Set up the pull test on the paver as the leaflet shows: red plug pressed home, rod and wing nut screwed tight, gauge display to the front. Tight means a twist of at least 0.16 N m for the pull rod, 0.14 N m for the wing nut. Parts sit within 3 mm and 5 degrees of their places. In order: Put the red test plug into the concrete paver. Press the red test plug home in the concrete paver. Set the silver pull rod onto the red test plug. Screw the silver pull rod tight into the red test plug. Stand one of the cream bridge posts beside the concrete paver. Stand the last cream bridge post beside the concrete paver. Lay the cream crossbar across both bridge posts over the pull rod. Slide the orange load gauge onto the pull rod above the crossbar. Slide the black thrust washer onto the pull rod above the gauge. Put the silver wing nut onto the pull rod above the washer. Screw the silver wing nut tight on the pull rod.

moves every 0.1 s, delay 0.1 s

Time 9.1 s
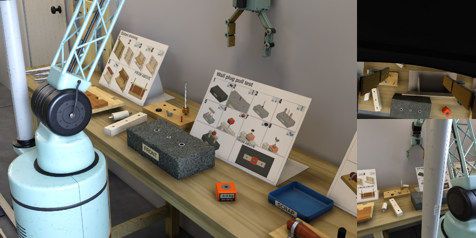C523 R568606673500600500560500420176e479478608

hold
B500502499
B500506496
B500513492
B500520487
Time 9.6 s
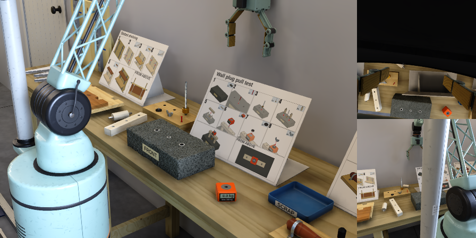C523 R568606673500600500560500420176e479478609

B500526483
B499532480
B498538476
B498544472
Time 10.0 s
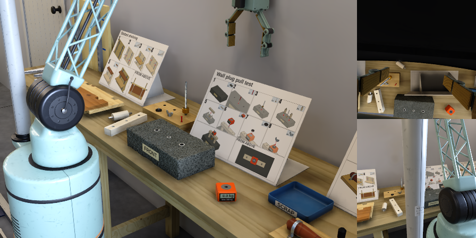C523 R566606674500600500555500417176e475478614

B496549469
B494554466
B493558464
B491562461
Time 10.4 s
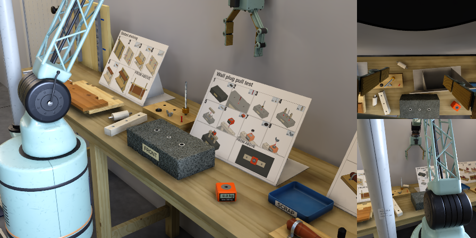C523 R562606675500600501546501411176e464478626

B489565459
B486567458
B483569457
B481570456
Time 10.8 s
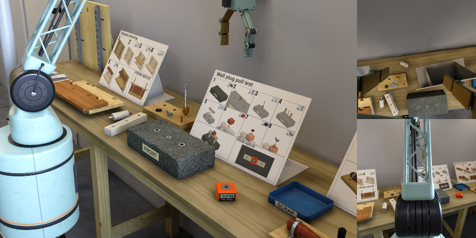C523 R555606676500600501536501407176e454478636

B478570455
B476570455
B474568455
B472565456
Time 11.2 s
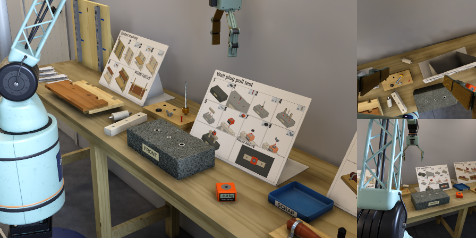C523 R543606676500600501523501403176e438478650

B471563457
B470559460
B470555462
B471550463
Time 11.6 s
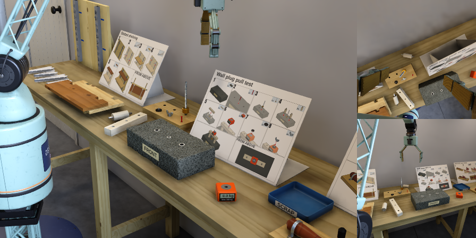C523 R529606675500600501510501401176e422478663

B471545466
B473541469
B475537472
B477531475
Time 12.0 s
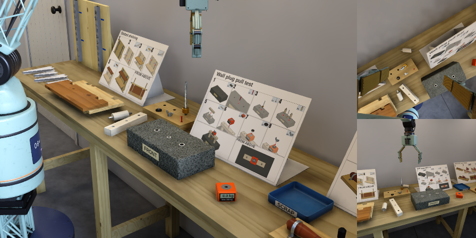C523 R516606673500600501500501400176e408478673

B480525479
B483520483
B487516487
B492511491
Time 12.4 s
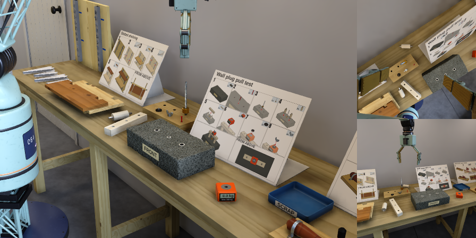C523 R507606672500600500495500400176e399478679

B496505495
hold
hold
hold
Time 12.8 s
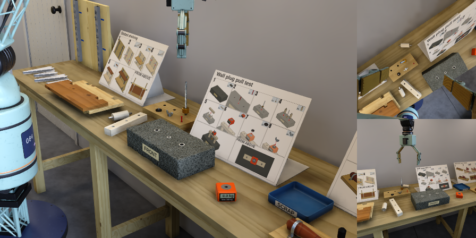C523 R506606671500600500493500400176e397478680

hold
R498514502500495500460
R496530504500491500460
R496546505500489500460
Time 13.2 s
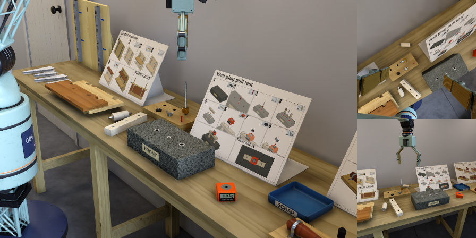C523 R505610672500600500498500400170e397478680

R495553505500489500460
R496556504500490499460
R497556503500493499460
R498555502500496499460
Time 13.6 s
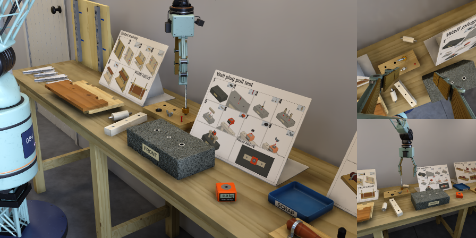C523 R504633674499600500514500401113e405483681

R499554502500497499460
R499544501500498499460
R500533500500499499460
R500517500500500499470
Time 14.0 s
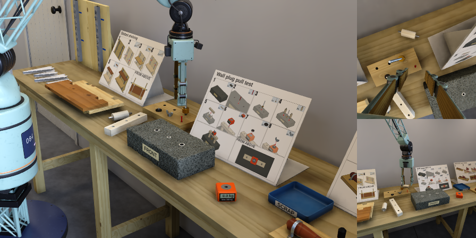C523 R503655674499600500517500402055e416490680

hold
hold
hold
R500511505
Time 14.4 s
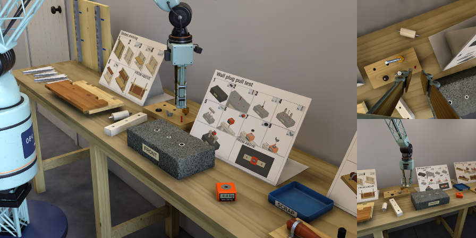C523 R503657674500600500517500402032e418492680

R499521509
R500525508500500499500
R500520504
R500514501
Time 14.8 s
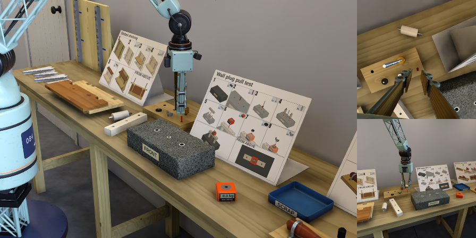C523 R503665677500600500517500402032e421495681

R500510500
hold
R500502500
hold
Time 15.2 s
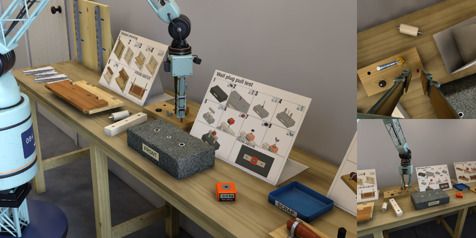C523 R503669677501600500517500402032e424497681

R500500500500500500468
hold
hold
hold
hold
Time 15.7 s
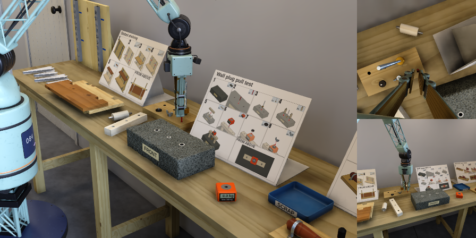C523 R503669677501600500517500402008e424497681

hold
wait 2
R502499499500500500532
R504498499500501500500
R505498498
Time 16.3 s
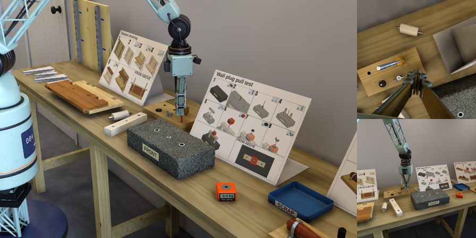C523 R503669677501600500517500402000e424497681

R505498498
hold
hold
R500500500
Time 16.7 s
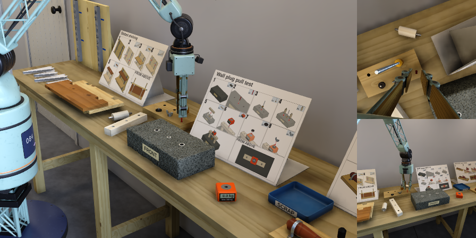C523 R505668677500600500517500401032e424497681

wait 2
R500504500500501500500
R500508500
R500508500
R500505500
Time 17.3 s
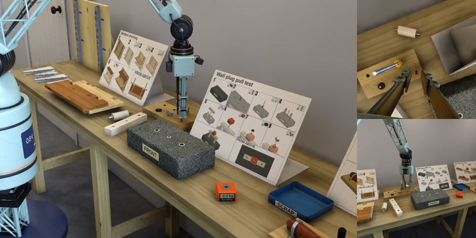C523 R505670677500600500516500401032e425498681

hold
hold
R500500500
R500500500500500500468
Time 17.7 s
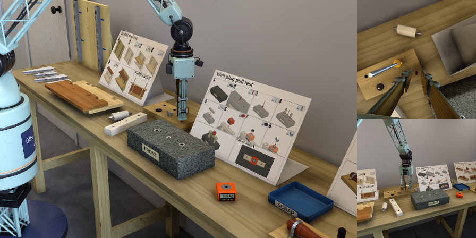C523 R505671677501600500516500401032e426499681

hold
hold
hold
hold
hold
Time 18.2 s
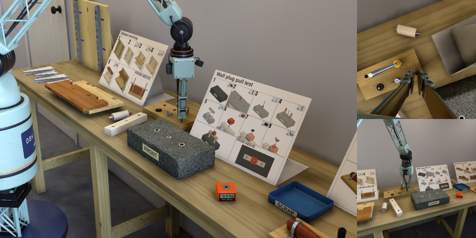C523 R505671677500600500516500401008e426499681

hold
hold
R500489500
R500478497500499500500
R497470486500495500500
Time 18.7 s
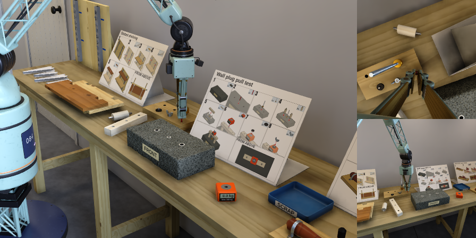C523 R505670677501600500516500401008e425498681

R495472473500492501500
R493475462500491501500
R492481456500490501500
R491486452500490501500
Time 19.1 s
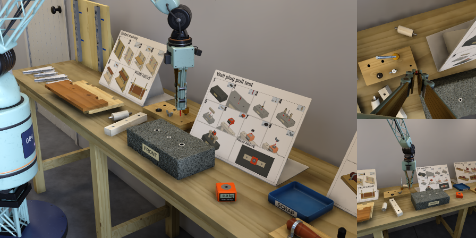C523 R503657666501600500526500403008e417492676

R490487451499491501500
R491489451499491501500
R491490451498490500500
R491492450498490500500
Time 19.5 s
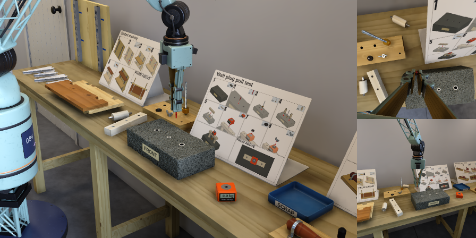C523 R499651645501600502540501408008e412489664

R491494451498490500500
R491499451498490501500
R492505455498490501500
R495513469498492500500
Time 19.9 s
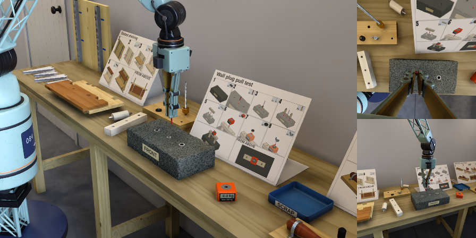C523 R495649624501600501554501416008e409489654

R498518485498495500500
R499514496
hold
hold
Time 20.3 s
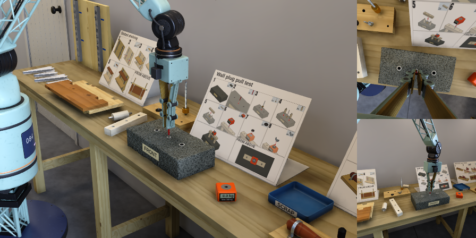C523 R493655615500600501560501420008e411492648

hold
R500503501
R501506502
R501507501
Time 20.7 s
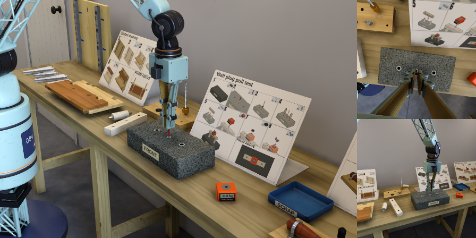C523 R493655615500600500560500420008e411493649

R500506500
R499504500
hold
hold
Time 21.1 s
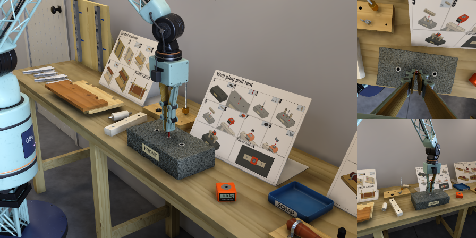C523 R493657616500600500560500420008e412493649

hold
R501507500
R501513500
R500516500
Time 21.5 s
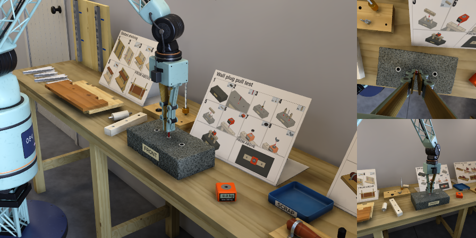C523 R493658616500600500560500420008e413494648

R499513500500500500510
R500507500
hold
hold
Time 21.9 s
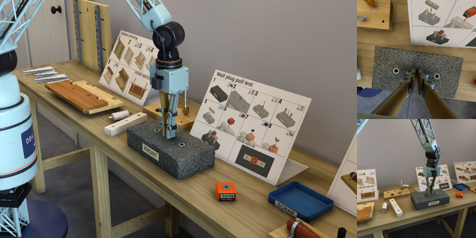C523 R493664616500600500560500420012e416496647

hold
R500494500
R500489499500500500482
R500491499
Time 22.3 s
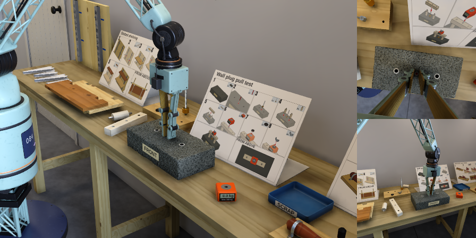C523 R493663616500600500560500420018e415496647

hold
hold
hold
hold
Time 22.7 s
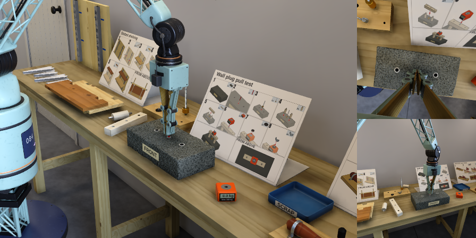C523 R493661615500600500560500420000e414495648

R500501501
R500505501
R500510500
R500512499
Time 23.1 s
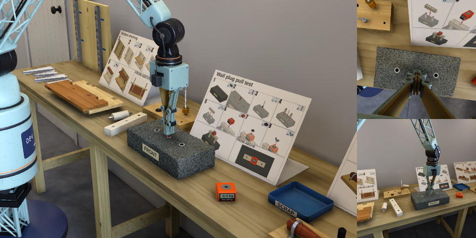C523 R493662616500600500560500420000e415495648

R500510500
R500509500
R500512500
hold
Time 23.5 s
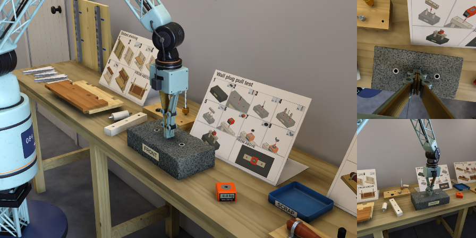C523 R493664616500600500560500420000e416496647

hold
R500501500
R500490503500499500500
R503485515500497500500
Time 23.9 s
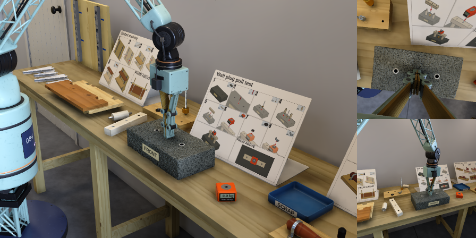C523 R493664616500600500560500420000e416496647

R506486530500495500540
R509492542500492500540
R509494549500491500540
R510495552500490500540
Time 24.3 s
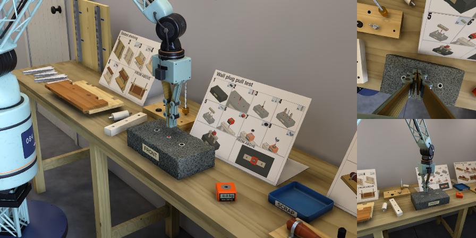C523 R496658629500600500568499426007e414493654

R511496553501490500540
R510496552501490500528
R510496552501490500500
R510496552502490500500
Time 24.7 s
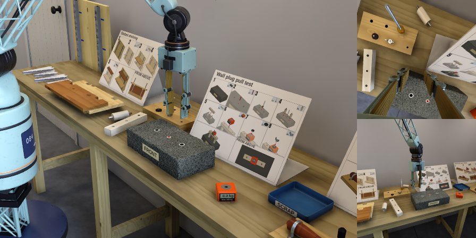C523 R501657652500600498578499437056e416492667

R510496553502490500500
R510498552502490500500
R511500552502490500500
R511503551502489500500
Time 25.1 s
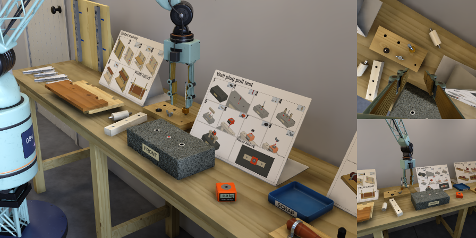C523 R505655675500600499586499450056e417492680

R510507549502489500500
R507512537501491500500
R505515523501493500500
R502510510
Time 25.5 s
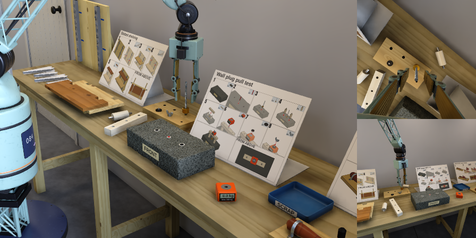C523 R509659693499600498593500463056e422495690

hold
R500500500502500499500
hold
hold
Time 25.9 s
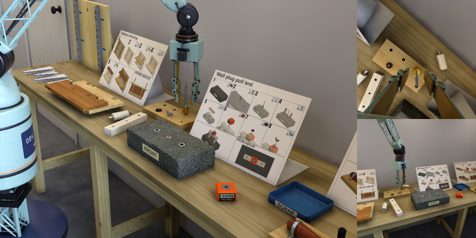C523 R510661695500600500594500465056e423496691

R500512499
R500523499
R500527500
R500521500
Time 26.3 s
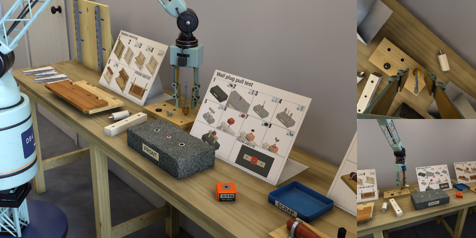C523 R510667695500600500594500465056e426498691

R500515500
R500511500
hold
R500501500
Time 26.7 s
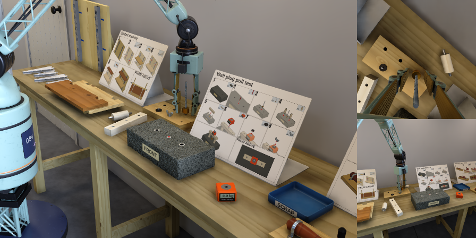C523 R510673695500600500594500465056e430502691

hold
R500500500500500500460
R500500500500500500460
R500500500500500500460
hold
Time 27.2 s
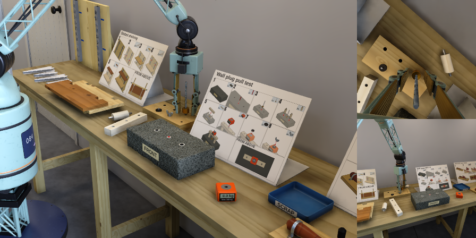C523 R510673695500600500594500465053e430502691

R500500500500500500460
R500500500500500500467
hold
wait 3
R500488500
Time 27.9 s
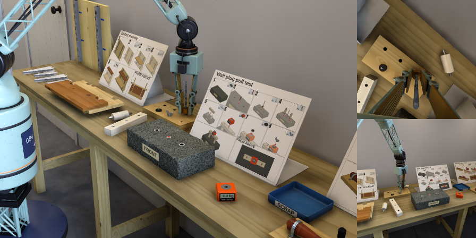C523 R510673695500600500594500465028e430502691

R499475497500499500500
R497467486500491500500
R495469473500483500500
R492474459501478501500
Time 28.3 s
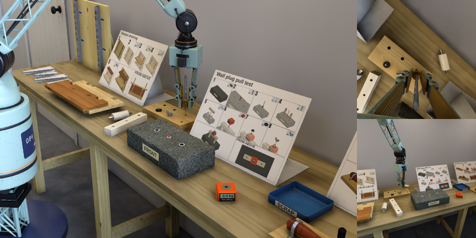C523 R509665692501600500595499470028e425497690

R490479451500477501500
R490485447500477501500
R490488447499477500500
R490489446498477500500
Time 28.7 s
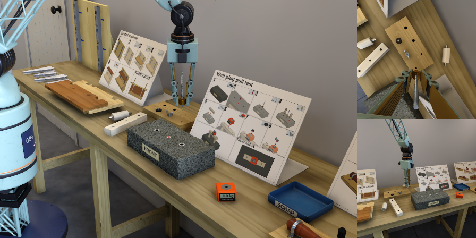C523 R505655673501600502600499504028e417492678

R489490446498478500500
R489491445498478501500
R489492445498477501500
R490492446498477500500
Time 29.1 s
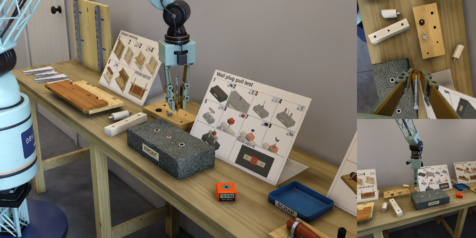C523 R500651649501600502593499537028e412489667

R490494446498477500500
R490499446498476500500
R490505449498475500500
R493512464498481500500
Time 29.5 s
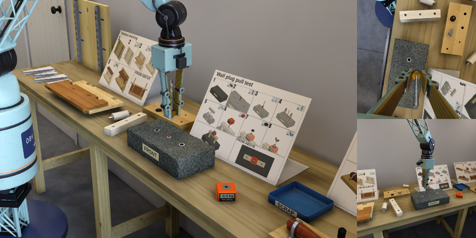C523 R495649626501600502573498568028e409489655

R497517482498488500500
R500514495498494501500
R500505499
hold
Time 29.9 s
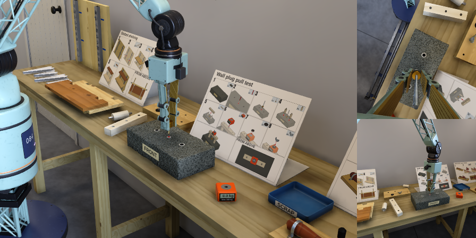C523 R493655615500600501558499582028e411493648

hold
R501504501
R501508501
R500511500
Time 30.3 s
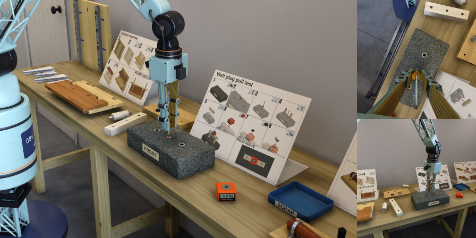C523 R493656616500600501558500582028e412493648

R499510500500500499500
R500506500
hold
hold
